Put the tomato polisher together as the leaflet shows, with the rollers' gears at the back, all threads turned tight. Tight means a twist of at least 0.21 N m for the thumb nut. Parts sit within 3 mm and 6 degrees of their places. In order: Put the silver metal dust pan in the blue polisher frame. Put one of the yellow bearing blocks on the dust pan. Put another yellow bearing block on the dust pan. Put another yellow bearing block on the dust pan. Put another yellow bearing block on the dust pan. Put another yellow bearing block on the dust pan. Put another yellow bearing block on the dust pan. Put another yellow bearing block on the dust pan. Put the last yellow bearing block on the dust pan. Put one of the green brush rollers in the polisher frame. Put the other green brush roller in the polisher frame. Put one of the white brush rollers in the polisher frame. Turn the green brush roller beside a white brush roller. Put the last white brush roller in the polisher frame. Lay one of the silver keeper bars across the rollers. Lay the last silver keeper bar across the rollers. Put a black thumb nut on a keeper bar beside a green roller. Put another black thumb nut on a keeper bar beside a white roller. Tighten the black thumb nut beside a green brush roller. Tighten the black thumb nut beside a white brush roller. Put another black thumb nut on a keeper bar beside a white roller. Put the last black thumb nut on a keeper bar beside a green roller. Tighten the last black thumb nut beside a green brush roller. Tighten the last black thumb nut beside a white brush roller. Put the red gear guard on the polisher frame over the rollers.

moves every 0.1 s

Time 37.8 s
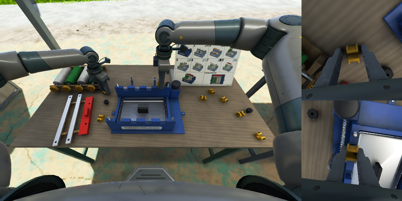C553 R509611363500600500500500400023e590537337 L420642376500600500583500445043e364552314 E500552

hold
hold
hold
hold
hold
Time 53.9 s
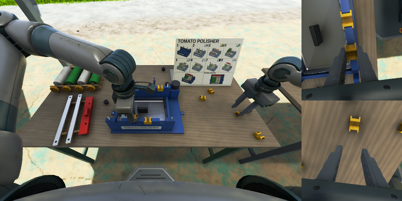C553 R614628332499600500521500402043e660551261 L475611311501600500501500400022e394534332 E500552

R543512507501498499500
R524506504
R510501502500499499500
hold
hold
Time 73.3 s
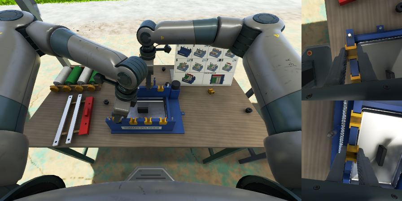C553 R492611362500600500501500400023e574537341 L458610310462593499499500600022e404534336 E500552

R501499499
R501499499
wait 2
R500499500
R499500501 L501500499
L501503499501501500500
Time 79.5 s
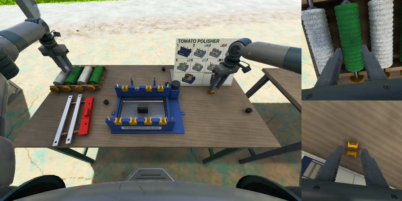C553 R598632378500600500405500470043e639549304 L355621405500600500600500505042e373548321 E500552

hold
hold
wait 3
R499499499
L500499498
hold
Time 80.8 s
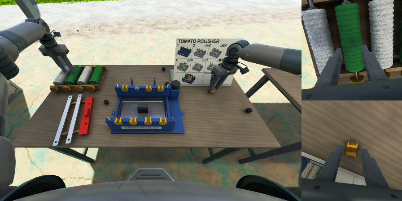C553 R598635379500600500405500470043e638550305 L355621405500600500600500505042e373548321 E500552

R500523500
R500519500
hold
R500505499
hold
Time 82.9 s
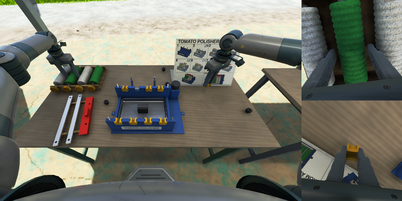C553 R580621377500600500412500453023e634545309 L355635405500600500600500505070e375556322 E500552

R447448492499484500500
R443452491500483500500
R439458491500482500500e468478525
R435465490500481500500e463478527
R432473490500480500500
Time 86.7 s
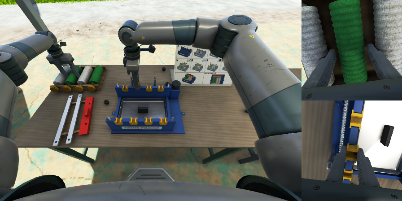C553 R476611362500600499501499400023e558538342 L356635405500600500600500505070e374556321 E500552

R500502499
R501504499
R501508499
R501512499
R501517499
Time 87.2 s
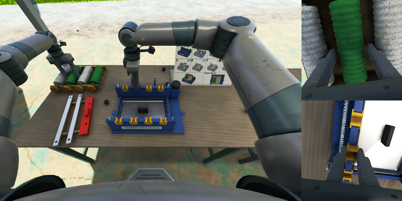C553 R475613363500600500501500400023e558539343 L356635405500600500600500505070e374556322 E500552

R501522499
R501523499499500499500
hold
hold
hold
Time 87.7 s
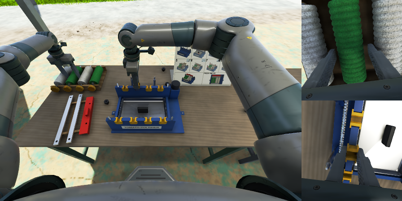C553 R475613364500600501501501400023e557540344 L355635406500600501600500505070e375556324 E500552

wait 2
R502507500
R502494500
R502491499
R501491499
R501492498
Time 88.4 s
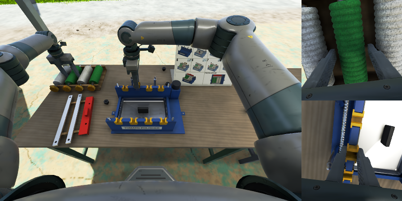C553 R476611362501600499501499400023e558538342 L356635405500600500600500505070e375556321 E500552

R501497497
hold
hold
hold
hold
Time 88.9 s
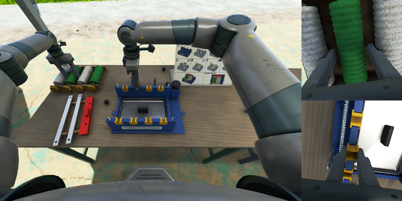C553 R476611363501600499501499400023e558538342 L356635405500600500600500505070e374555321 E500552

hold
R501500499499500501500
R501501499
R501503499
R501505499499500501500
R501509499
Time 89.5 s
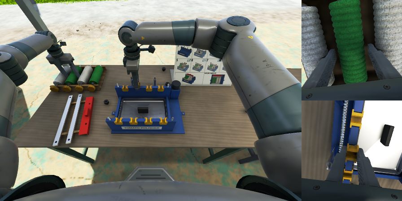C553 R475612362500600498501498400023e558539342 L356635405500600500600500505070e374555321 E500552

R501512499
R501515499
R501516499
R501512498
hold
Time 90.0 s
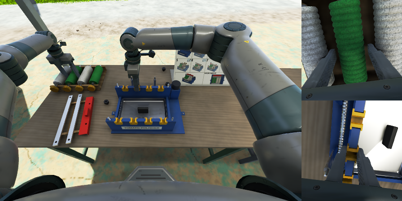C553 R476618362500600498501498400023e558543343 L356635405500600500600500505070e374555321 E500552

hold
hold
R501501499500500500520 L502498498500500500460
L502498498500500500460
L502498498500500500460
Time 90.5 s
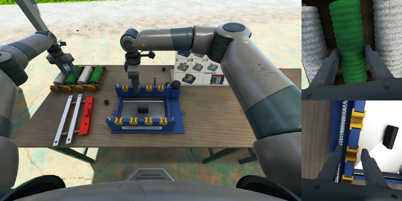C553 R476619362500600498501498400043e558543343 L356635405500600500600500505055e374556322 E500552

R501499499 L502498498500500500490
R501494499e496495500 L502498498500500500490
R502487499 L502498498500500500490
R507474498500498500500 L502494498
R517459496500496500500 L501485498
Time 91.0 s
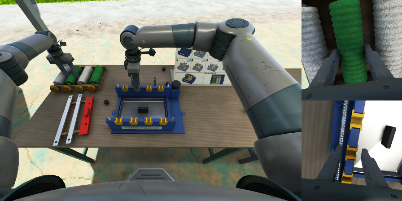C553 R477614362500600498502498400043e559540342 L356635405500600500600500505055e375555321 E500552

R535455492500491500500 L503468496500502500500e499483500
R555462488501486500500 L507447494501504500500e493469497
R569475484500482500500 L517435489501511500500e485462489
R573486483500481500500 L530435482500521500500
R573492484500480500500 L542444475500531500500
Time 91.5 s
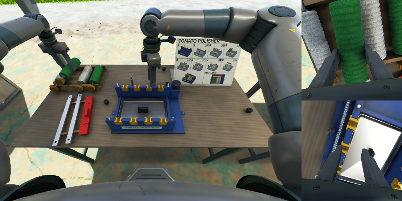C553 R499602358500600499523499403043e579533339 L361614402500600500600500490055e369543317 E500552

R575495484500480500500 L554458468500541500500
R579496483500479500500 L563469463500548500500
R583496482500478500500e574504467 L570476459500553500500e483487481
R584496482500477500500e573504461 L574478458500555499500e489487487
R585495482500477500500e569504457 L575480458499556499500
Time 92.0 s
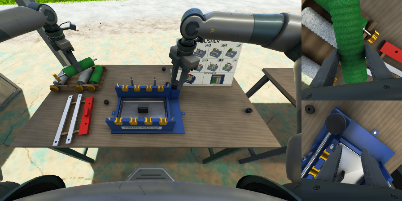C553 R531600352499600500551500414043e609534328 L387603388500600501571501429055e359535307 E500552

R584495482500478499500 L574481458499556499500
R583496482500478499500 L574481458499556500500
R583496482500478499500 L574481458500556500500
R584496481500477499500 L575481458500556499500e513491511
R583496481500477500500 L575481458499556499500e518489515
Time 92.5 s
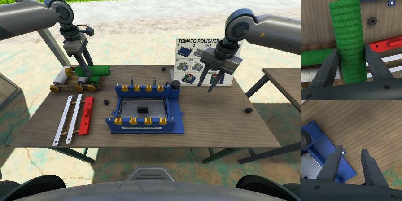C553 R564599346500600500575500434043e636538306 L417596372500600501500501400055e359531307 E500552

R580496482500478500500 L575481458499556499500e522487518
R572496484500481499500 L574481458499556500500
R556496487500485499500 L574482458499556500500
R539497491500489499500 L573482458499556499500
R521498495 L573482458499556499500e540490528
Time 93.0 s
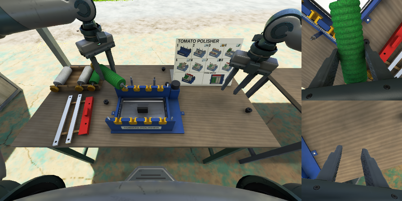C553 R589598341499600500588501453043e651542285 L446589356500600500430500429055e369526315 E500552

R510499497 L573484459499556499500e545489529
L571492460500555499500e550493530
L566506462500551499500e549501529
L552532469500540499500e541519527
L535552479499527499500e528532522
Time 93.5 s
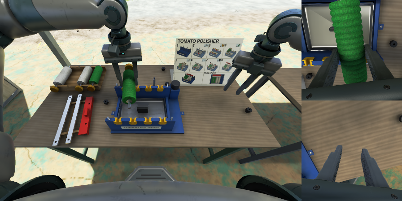C553 R590598341500600500589500454043e651542283 L472592342499600500400499490055e387525327 E500552

L518560488499514499500e516538516
L507555494e507535510
L502540496
L500524497
L500511498
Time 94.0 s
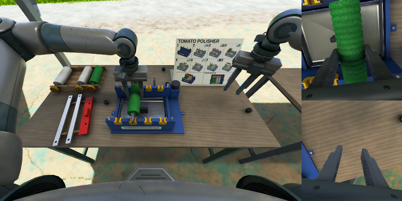C553 R590598341500600500589500454043e652542283 L475611340500600500400500499055e391537331 E500552

hold
hold
hold
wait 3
R498499499 L498498499
R497498499 L497499499
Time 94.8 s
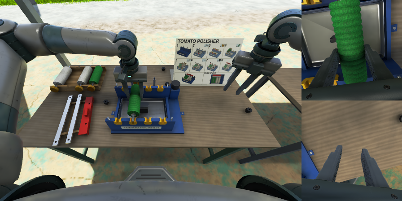C553 R590598341500600500589500454043e652542283 L475611340500600500400500499055e391538331 E500552

hold
R497498499 L497499499
L498498499
hold
R499499498
hold
L500498499500501500500
hold
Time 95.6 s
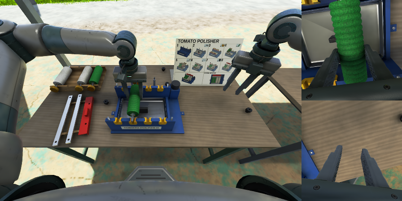C553 R590598341500600500589500454043e652542284 L475612340500600500400500499055e390538331 E500552

L500501499
L500504499
L499507499501500500500
L499509499
L499510498
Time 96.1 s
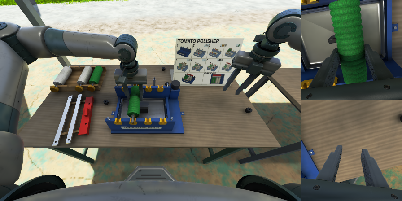C553 R590598341500600500589500454043e652542283 L475615340500600500400500499055e391540331 E500552

L499511498
L499509499
hold
hold
hold
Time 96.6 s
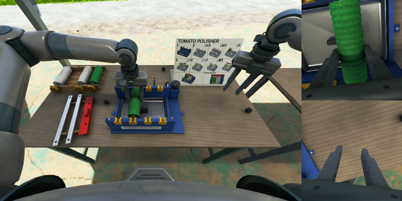C553 R590598341500600500589500454043e652542283 L475618340500600500400500499055e391542332 E500552

hold
L499500499500500500510
L499500499500500500505
hold
hold
L499495499
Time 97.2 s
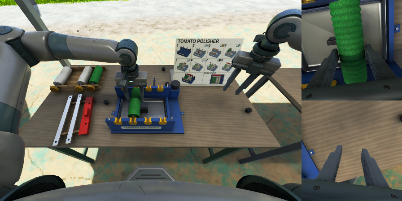C553 R590598341500600500589500454043e652542284 L475618341500600500400500499060e391542332 E500552

L499487499
L498473500
L495457502
L487448509e491470491
L475448519e482471486
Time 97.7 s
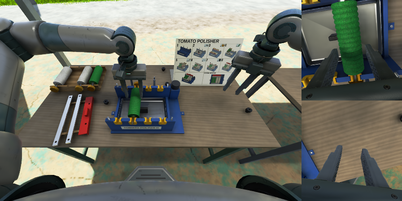C553 R590598341500600500589500454043e651542284 L474607342500600500400500499060e389536330 E500552

L463460529500499500500
L453476537
L447492542
L445502544500499500500
L444508545e474511485
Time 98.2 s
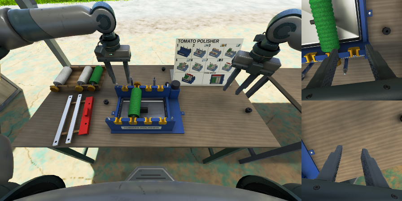C553 R590598341500600500589500454043e652542284 L456597356500600500400500498060e378533323 E500552

L444512545
L445516544
L446518544501499500500
L446520543
L446522543501499501500
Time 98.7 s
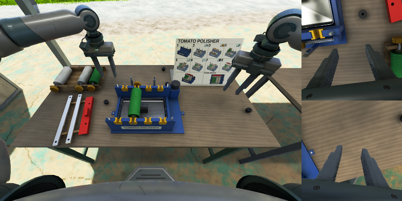C553 R590598341500600500589500454043e652542284 L434603375501600499400501497060e370538318 E500552

L447523543501499501500e497512499
L447523543
L447522543
L447522544501499500500
L448522543
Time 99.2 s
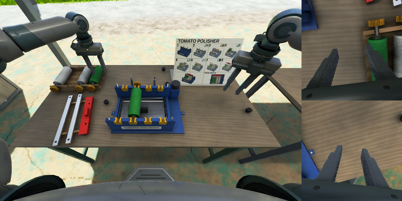C553 R590598341500600500589500454043e652542284 L413613392501600499400501496060e369544319 E500552

L449522542
L456519537501499501500
L466515528
L478509519
L488504510
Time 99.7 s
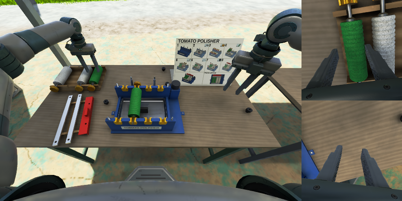C553 R590598341500600500589500454043e652542283 L396620406501600499400501495060e375549323 E500552

hold
hold
hold
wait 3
L501499499
hold
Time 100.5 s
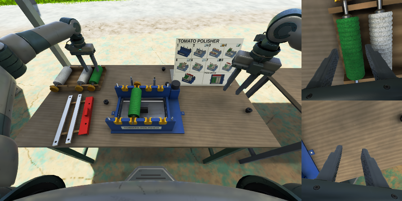C553 R590598341500600500589500454043e652542283 L395621407500600500400500495060e376549324 E500552

L501499499
hold
hold
L500507498500500500510e505502503
L500515498
L500525498
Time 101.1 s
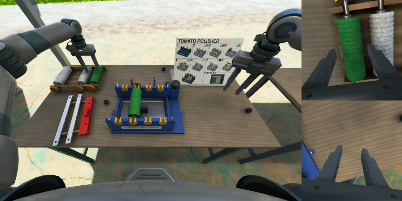C553 R590598341500600500589500454043e652542283 L395623407500600500400500495070e376550324 E500552

L500531499
L500531498
L500527498
L499517498
hold
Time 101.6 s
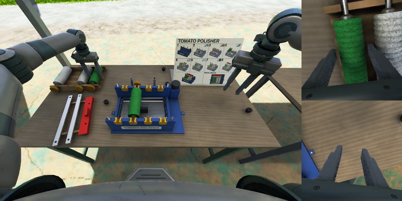C553 R590597341500600500589500454043e652542283 L395634407500600499400500495070e377555324 E500552

L500502499
hold
hold
hold
L499499499500500500460
L499499499500500500460
